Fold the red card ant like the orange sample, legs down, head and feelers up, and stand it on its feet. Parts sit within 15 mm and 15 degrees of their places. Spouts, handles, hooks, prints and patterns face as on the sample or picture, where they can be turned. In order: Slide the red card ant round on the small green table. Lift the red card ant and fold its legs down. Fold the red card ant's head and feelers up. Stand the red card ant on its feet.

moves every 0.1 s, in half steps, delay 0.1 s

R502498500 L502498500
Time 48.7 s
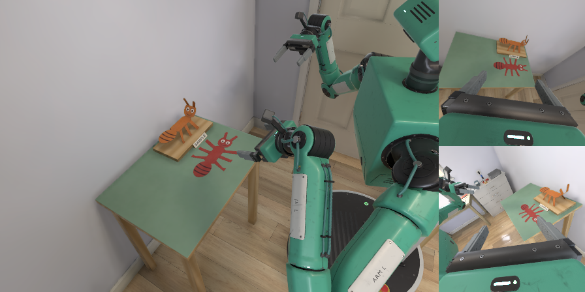C545 R555634497432537436440523577110e630697545 L513637393449554567570480569110e535662283

R502494500 L502494500
R502482500e500484500 L502484498e500486500
R502468498e500470498 L502468498e502470498
R504454497e500456500 L502454498e500456500
R504446497e497448507 L502446500e494452503
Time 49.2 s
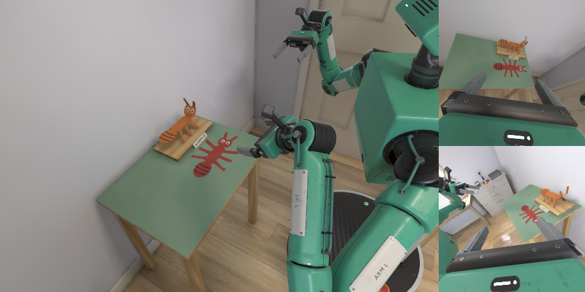C545 R555628497432537436440523577110e629691546 L513630393449554567570480569110e535656283

R502446500e497448507 L502446500e494452503
R500454500e498456502 L502454500e498456502
R502458500e500460500 L502458500e500460500
R502460500e500462498 L502460500e502462500
R502460498e500460498 L502458498e502462500
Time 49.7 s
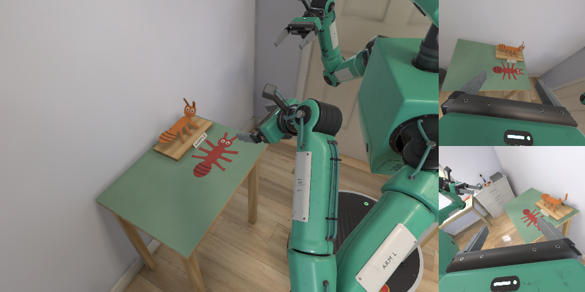C545 R555615497432537436440523577110e629679546 L513618394449554567570480569110e534644284

R502458498e500458500 L502456498e500460500
R502458500e500458500 L502458500e500460500
R502462500e501464496 L504464499e504464499
R502474500e504474489 L504474499e508472497
R504488497
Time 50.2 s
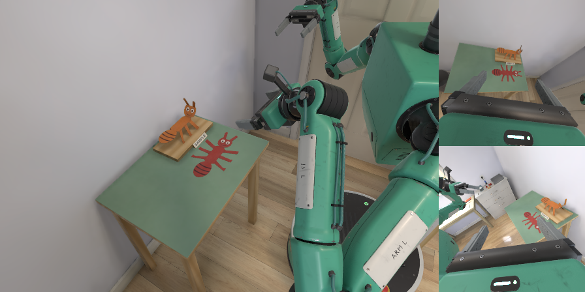C545 R555606497432537436440523577110e629669545 L513609394449554567570480569110e535634283

hold
hold
hold
R502496500
R500498498 L502498498
R491506493502498500500 L501508496502500498500
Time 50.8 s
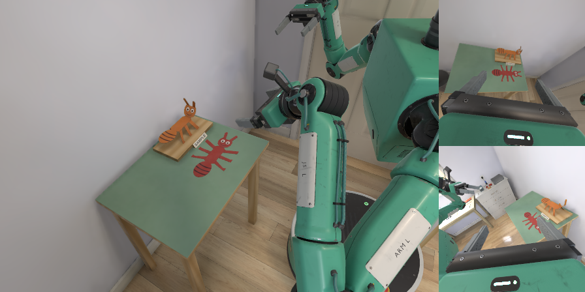C545 R555605497432537436440523577110e630669545 L513608394449554567570480569110e535634283

R479516485506496497495 L501522492505498493493
R459532470511494494500 L500544488510496488500
R440548457515494493492 L499564484513494482489
R424562448517492493500 L497582480516492477500
R416570445519490491495e442480508 L497590480518492475492e587544453
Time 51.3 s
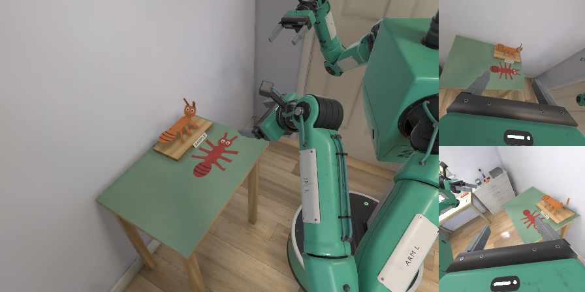C545 R544614491437545437438519576101e625665548 L512620391453555569564468569095e548641274

R412574444520488488500e423486499 L497596482518492475500e590540457
R412576444521490490496e415494486 L497596484518492475493e583530464
R414578445521490490500e411502474 L498596486518492475500e576524471
R416580447523490490495e411506464 L496594488518492475493e567522479
R414582447523488490500e412508456 L497596492520492474500e560524486
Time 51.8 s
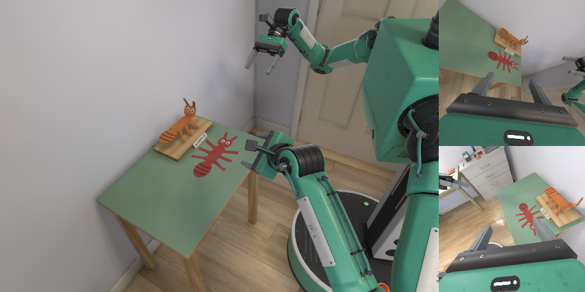C545 R520635476449562441432512572087e603664544 L511646387460553575549443566073e570649265

R416582447521488490496 L497594494518492475492e552526493
R418586449520490488500 L497596494518492473500e545530501
R421588450521490490495 L495596497518492473493
R423590452521490490500 L496596501518492475500
R425594454523490490495 L497596505518490475492
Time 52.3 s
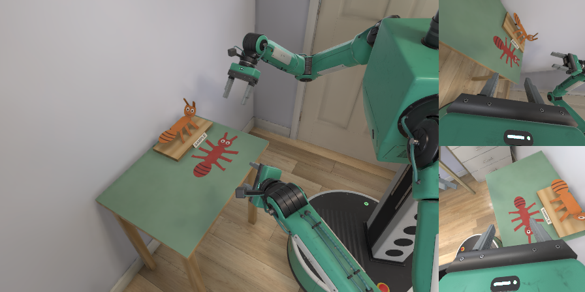C545 R496660462463579451425505565078e583666531 L510675385467548582525421556058e581657265

R430598457523490490500 L495594505518490475500
R435604460521488490496e443506439 L495596507518492475493e521548527
R441610465521488490500e451508437 L496594511518492475500e520552535
R451612472521490490496 L494590513518492475495
R464606480519492491500 L496582513516492477500
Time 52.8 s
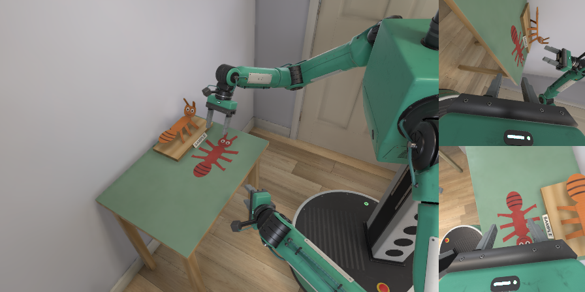C545 R480686453475589463419501559065e569666516 L508699387471542586503410544038e587669272

R480594489515492493500 L496570513513494482500
R491568495512494496500 L498548511508496487500
R500540498508496497500 L501528506505498493500
R500516502 L502510502
L502502502500500500497
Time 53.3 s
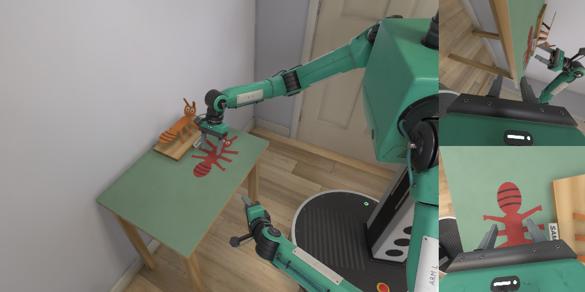C545 R476705450482594472416500554065e566667511 L508713389473537589490407536038e591677279

hold
R502498500
hold
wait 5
R504496501
L502496500
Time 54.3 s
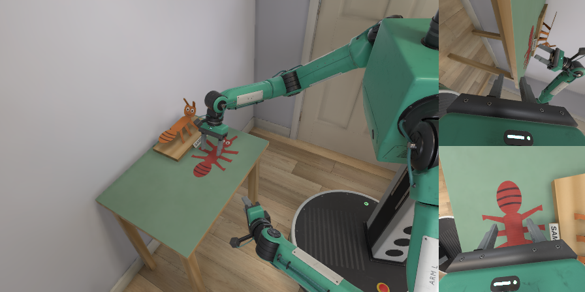C545 R476705450482594472416500554065e566667511 L508713389473537589489407536035e590677279

hold
hold
R502500502
R500508502
R500518502
R502528502
